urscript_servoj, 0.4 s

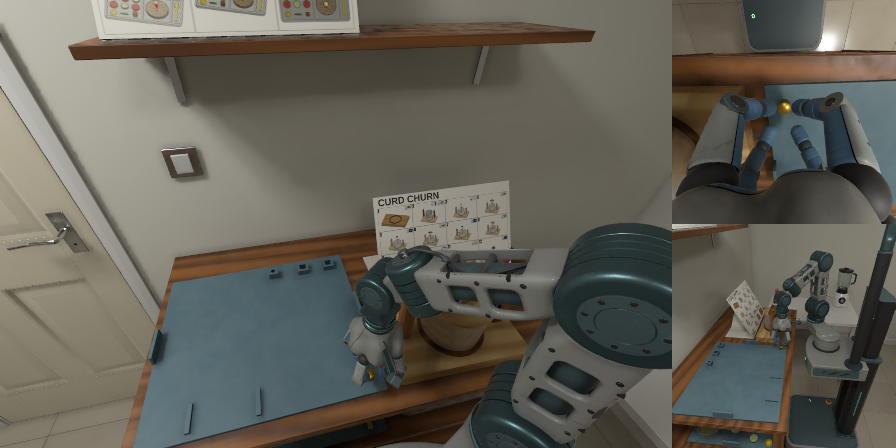R joints 68 -105 -5 138 0 47 -7, 322 -5 66, 1 0 -100, 73 69 1, 35, tips 0 -27 157, 27 0 157, 0 27 158, -27 0 157. Torso joints 580. Base. Head -13 38. Camera 24 144 705, 77 -18 -62, -23 -97 0
servoj([1.1836, -1.8278, -0.0883, 2.4091, 0.0031, 0.8148, -0.1153])
rq_move(199)
set_thumb([0.000, -0.027, 0.157])
set_index([0.027, 0.000, 0.157])
set_middle([0.000, 0.027, 0.158])
set_ring([-0.027, 0.000, 0.157])
set_torso([0.580])
set_base([0.000, 0.000, 0.0000])
set_head([-0.2285, 0.6638])

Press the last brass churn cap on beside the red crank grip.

servoj([1.1768, -1.8267, -0.0556, 2.4321, 0.0029, 0.7597, -0.1094])
set_index([0.026, 0.000, 0.157])
set_middle([0.000, 0.027, 0.157])
set_ring([-0.028, 0.000, 0.157])
set_base([0.000, 0.000, 0.0002])
set_head([-0.2258, 0.6626])
